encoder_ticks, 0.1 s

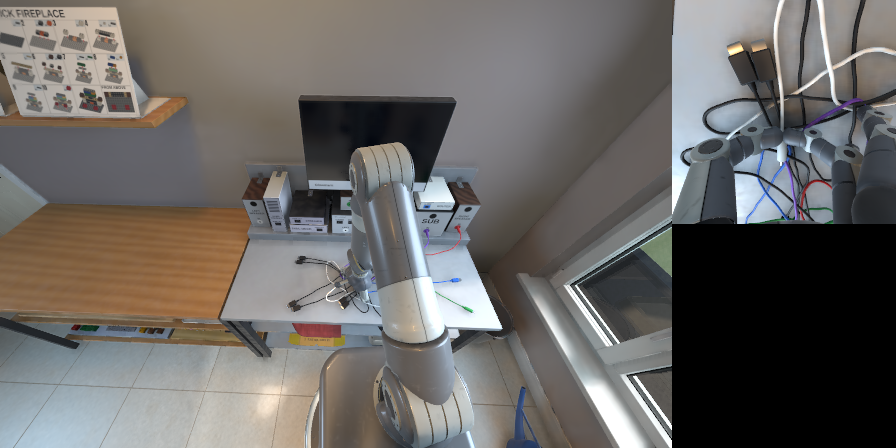R joints -12 46 -4 129 3 0 -12, 467 41 17, 10 -4 -99, 94 32 9, 0, tips 0 -13 158, 30 102 172, 0 8 161, -30 100 175. Torso joints 812. Base. Camera 19 153 920, 68 -3 -74, -4 -100 0
1916,2569,2002,3513,2080,2046,1907,0,0,-13,158,30,102,172,0,8,161,-30,100,175,812,0,0,2048

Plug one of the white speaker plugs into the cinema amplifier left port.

1913,2563,1999,3515,2078,2054,1905,1,0,-1,150,30,97,175,0,-13,146,-30,100,175,812,0,0,2048
